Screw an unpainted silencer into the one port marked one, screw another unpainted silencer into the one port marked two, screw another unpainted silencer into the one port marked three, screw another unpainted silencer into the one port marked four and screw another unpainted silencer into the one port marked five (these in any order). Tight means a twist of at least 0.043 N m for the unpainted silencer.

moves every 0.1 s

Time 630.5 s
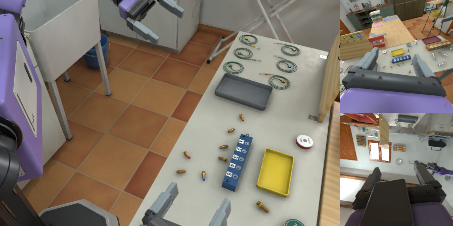C546 R514620317551513585416528546094e406633253 L500598422580532449440532427094e389571500

hold
R500501500
R500503500e500504500 L500499500e499502499
R500507500e500508500 Le498505499
R500512500e500512500 Le498510499
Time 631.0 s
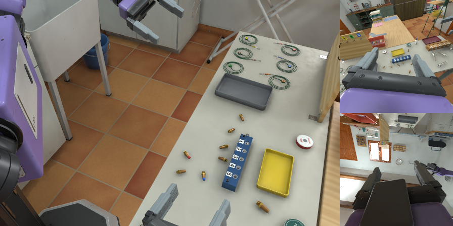C546 R514622317551513585416528546094e406634253 L500598422580532449440532427094e389571499

R500516500e500516500 Le498514499
R500519500e500519500 Le498519500
R500522500e500522500 Le498522500
R500523500e500524500 Le499524500
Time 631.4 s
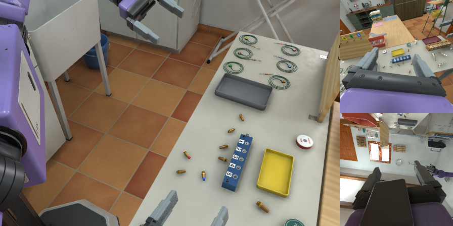C546 R514629317551513585416528546094e406640253 L500598422580532449440532427094e388577499

R500525500e500525500 Le500524499
R500526500e500526500 Le500524499
R500526500e500526500 Le501524499
R500524500e500525500 Le501523498
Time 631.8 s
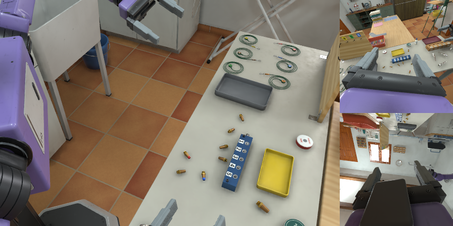C546 R514637317551513585416528546094e406649253 L500597422580532449440532427094e388585499

R500522500e500523500 L500500500e501521498
R500519500e500520500 Le501518498
R500516500e500517500 Le501515498
R500512500e500513500
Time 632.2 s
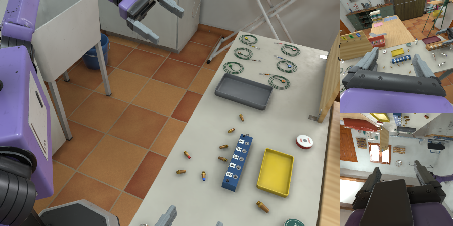C546 R514644317551513585416528546094e406656253 L500597422580532449440532427094e389592498

R500508500 L500501500
hold
hold
hold
R501502505500501501460
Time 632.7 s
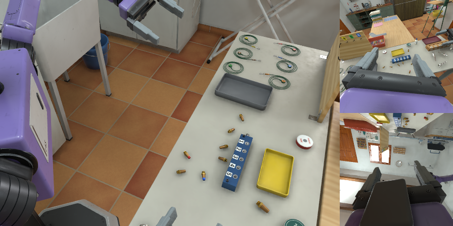C546 R514645317551513585416528546094e406658253 L500598422580532449440532427094e389593498

R503505511499503501460
R506510522498506503460
R509514531497509505467
R512517538497511507500
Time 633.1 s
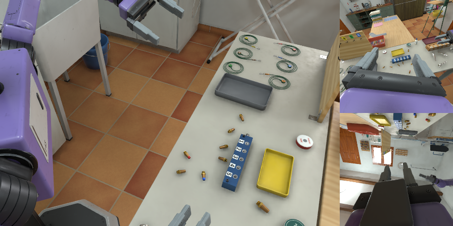C546 R516648323555516582417526550025e408656252 L500598422580532449440532427094e389593498

R512518541496513507500
R511517537497512506500
R508513531498510505500
R506510524499508504500
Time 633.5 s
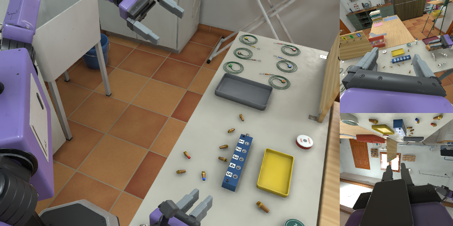C546 R520654335564524573423522560026e415644248 L500598422580532449440532427094e389593498

R504508520499506503500e522472496
R503507518500505503500e521482499
R503507517500504503500e520491500
R505507518500505503500
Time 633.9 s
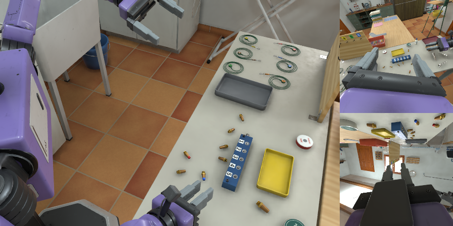C546 R521657341567527569426520565026e423637247 L500598422580532449440532427094e389593498

R506509521499507504500
R508511526499509505500
R510514531498511506500
R513518539498514508500
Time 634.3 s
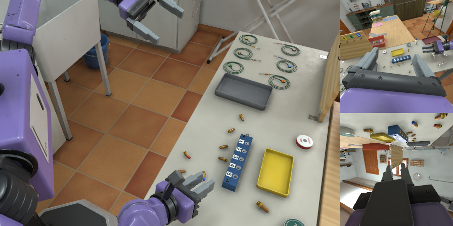C546 R524661350571532562431516570026e435639248 L500598422580532449440532427094e389594498

R516522547498517509500
R518525553499520510500
R519526558499521510500 L500500501
R519527561500522511500
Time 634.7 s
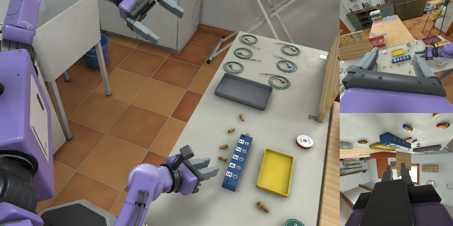C546 R530669366578542546445510583026e465626263 L500598422580532449440532427094e389593498

R518528562500522511500
R517530562501522512500e557490596
R516530560501522512500e542500593
R514527553502519511500e528507581
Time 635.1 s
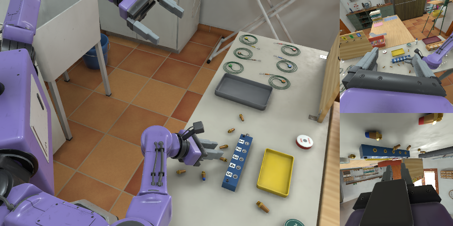C546 R537678387581552526467504594026e486620294 L500598422580532449440532426094e389593498

R511523543501515509500e517510565
R508517530501511506500
R505512518501507504500
R503508509
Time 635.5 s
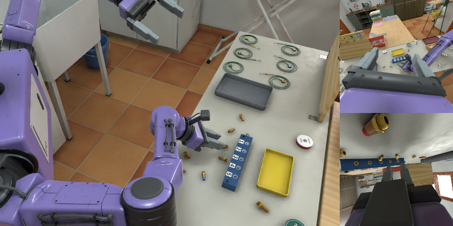C546 R541685399580558515482501598026e491623312 L500598422580532449440532427094e389593498

hold
hold
hold
hold
R504505501500499500494
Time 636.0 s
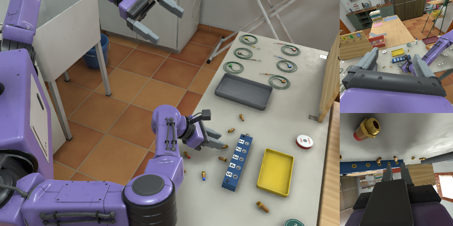C546 R541686400580559514483500598026e491624314 L500598422580532449440532427094e389594498

R508510502
R511513502500498500500
R510514502
R507512501
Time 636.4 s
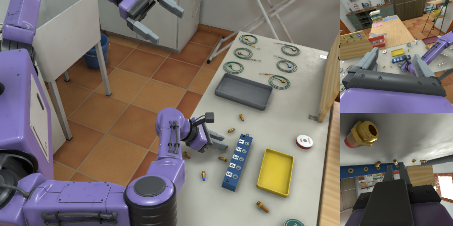C546 R544689400579559515481500598020e492626314 L500598422580532449440532427094e389594498

R504509501500499500500
R502506500
hold
hold
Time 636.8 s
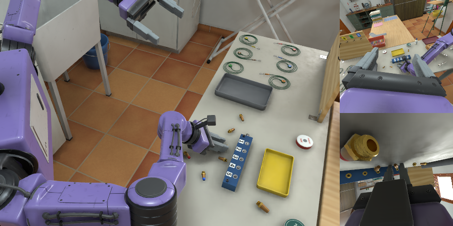C546 R545692400579559516480500598020e492628315 L500598422580532449440532427094e389594498

hold
R500501500500500500493
hold
hold
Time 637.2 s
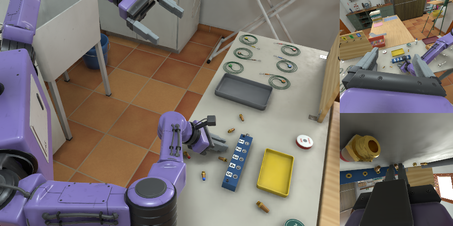C546 R545692400579559516480500598013e492628314 L500598422580532449440532427094e389593498

R500501500500500500495
hold
R500501500500500500497
hold
R500501500500500501497
hold
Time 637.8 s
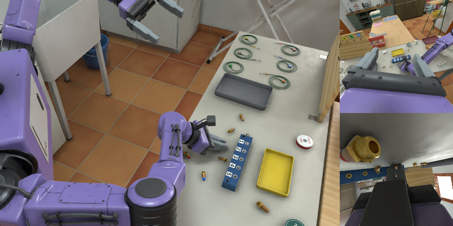C546 R545692400580558516480500598008e492628314 L500598422580532449440532427094e389594498

hold
R500501500500500500500
hold
hold
hold
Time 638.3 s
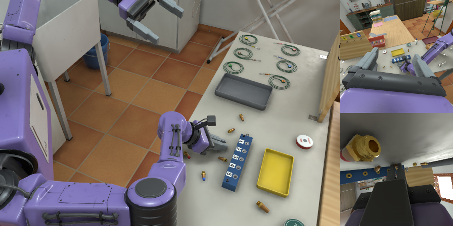C546 R545692400579559516480500598008e492628314 L500598422580532449440532427094e389594498

R500496500499499500500
R500490500496497500500
R501485498490493499500
R502484496482487497500
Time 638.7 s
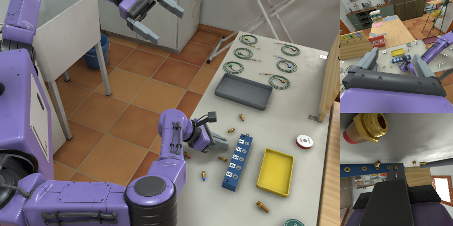C546 R545689400579559516475507597008e492626314 L500598422580532449440532427094e389594498

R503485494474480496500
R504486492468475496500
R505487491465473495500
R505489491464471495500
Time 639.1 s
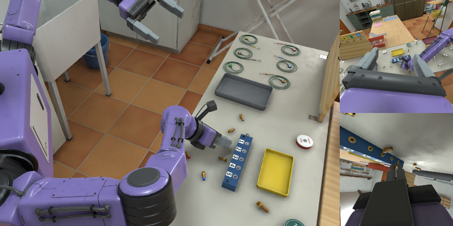C546 R547684397577561516451541577008e490617313 L500598422580532449440532427094e389594498

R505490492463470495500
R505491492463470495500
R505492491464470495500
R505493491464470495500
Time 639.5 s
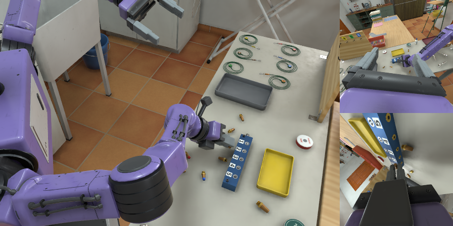C546 R549682395575564516435569532008e488609314 L500598422580532449440532427094e389594498

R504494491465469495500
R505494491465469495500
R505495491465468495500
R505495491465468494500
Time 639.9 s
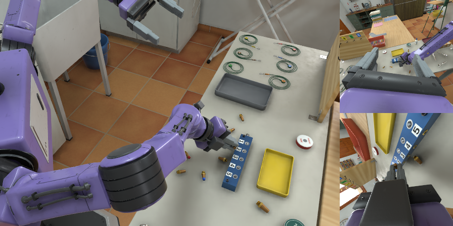C546 R550680392573566517437574477008e485602314 L500598422580532449440532427094e389594498

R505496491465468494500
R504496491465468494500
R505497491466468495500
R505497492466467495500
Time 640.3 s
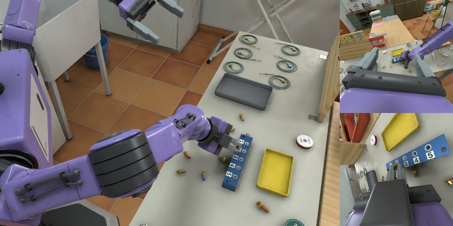C546 R552679389571569516460558429008e482595317 L500598422580532449440532427094e389594498

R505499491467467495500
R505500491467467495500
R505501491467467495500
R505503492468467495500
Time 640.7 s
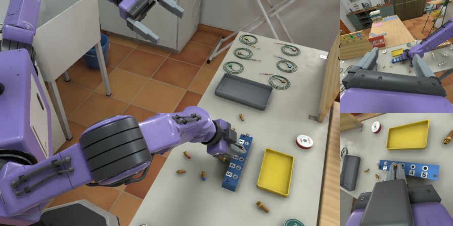C546 R553679386568571517496526404008e479591320 L500598422580532449440532427094e389594498

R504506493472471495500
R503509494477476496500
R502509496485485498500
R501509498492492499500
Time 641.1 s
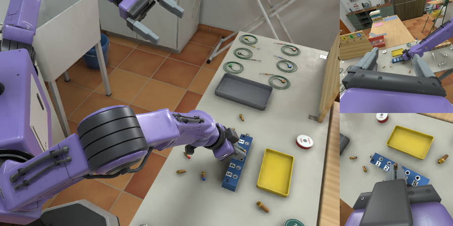C546 R554682384567573516522501402008e478589323 L500598422580532449440532427094e389594498

hold
hold
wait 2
R499502499
R498505499
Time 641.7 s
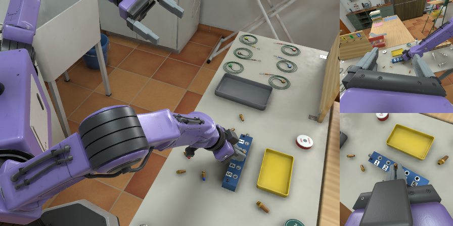C546 R555683384567573516523500403008e478589324 L500598422580532449440532427094e389594498

R498506499
R499505499
R499504499
R500503500500501500500
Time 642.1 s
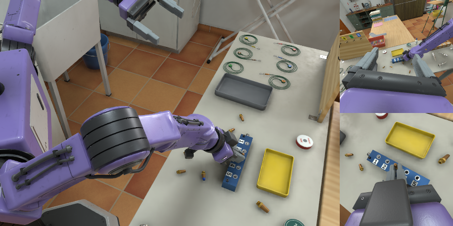C546 R554684383567573516523500403008e478590324 L500598422580532449440532427094e389594498

R500503500500508500500
R500503501500516500500
R500503501500522500500
R500503502500524501500
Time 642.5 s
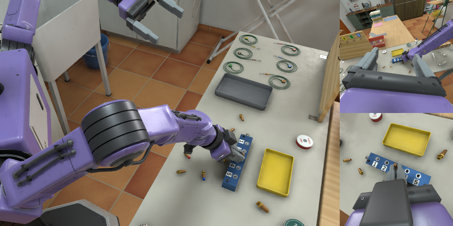C546 R554684384569572506509500400008e478591329 L500598422580532449440532427094e389593498

R500503501500525501500
R500503501500525501500
R500502501501525501500
R500501501501525500500
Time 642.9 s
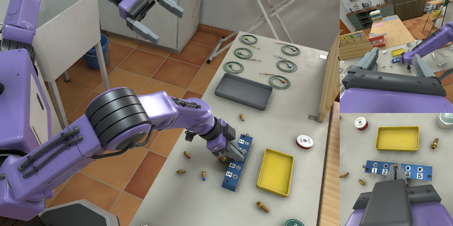C546 R554685384568572486480500402008e478593338 L500598422580532449440532427094e389593498

R500499501501525500500
R500497501500524500500
R500497501500517500500
hold
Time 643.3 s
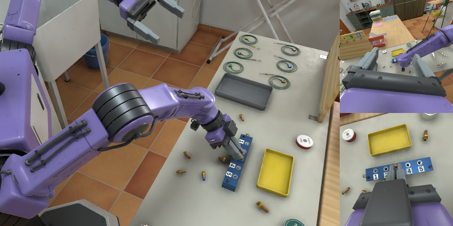C546 R554685384561573468454499411008e478598346 L501598423580532449440532427094e389594498

hold
R500497500501500499500
hold
hold
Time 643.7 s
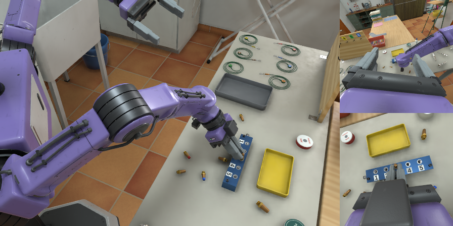C546 R555685385560573468453500412008e478599347 L500598422580532449440532427094e389594498

hold
R499497500500500500504
hold
R498497498
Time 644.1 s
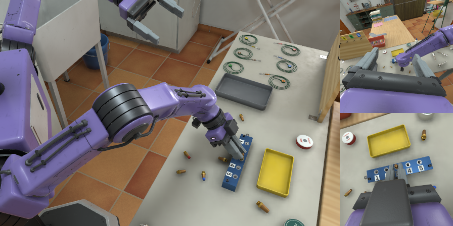C546 R554684384560573468452500412012e478598346 L500598422580532449440532427094e389593498

R496499495
R500498492
R506497490
R513498487500499501500
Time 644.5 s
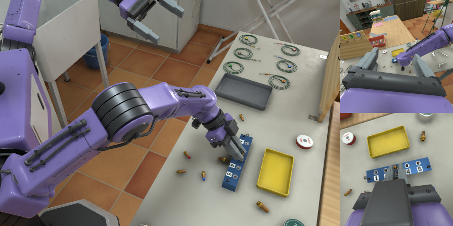C546 R555683383561573469453500412014e478597345 L500598423580532449440532426094e389594498

R518500486500499502500
R518502490
R516503499500500501500
R508502508
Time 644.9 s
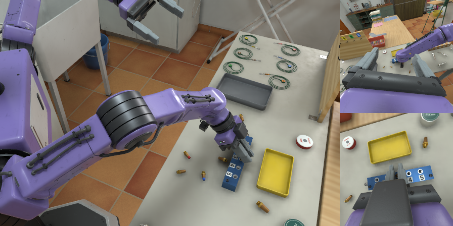C546 R561683381559574470454500411012e480600343 L500598422580532449440532427094e389593498

R497500514500499500500
R487499514
R481500515500498500500 L499500502
R480501511 L499500503
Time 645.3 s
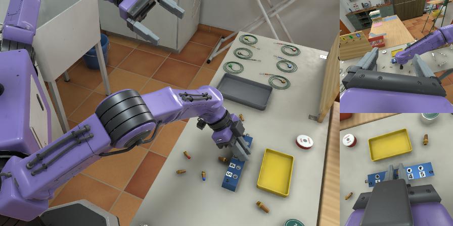C546 R557683384560574469455500411014e479600345 L500598421580532449440532427094e389593498

R480502501501498500500
R490501491501498500500
R502499486
R513498484
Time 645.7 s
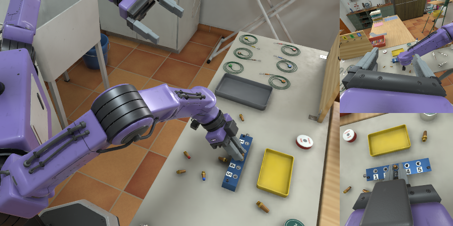C546 R555683383561574472457501410014e478597343 L500598423580532449440532426094e388594498

R518501484500499500500 L500499497
R519502489 L500499497
R517503500
R509502509
